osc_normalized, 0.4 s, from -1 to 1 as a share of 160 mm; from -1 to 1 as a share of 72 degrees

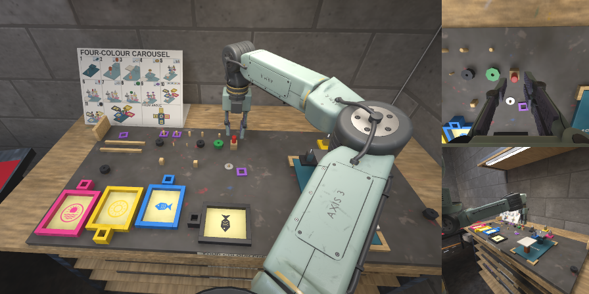R 811 -5 100, 0 0 -100, 0 -100 0, 33. Base. Camera 239 5 553, 73 5 -68, 7 -100 0

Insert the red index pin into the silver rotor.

[0.005, 0.007, -0.160, 0.000, 0.000, 0.000, 0.45, 0.000, 0.000, 0.000]
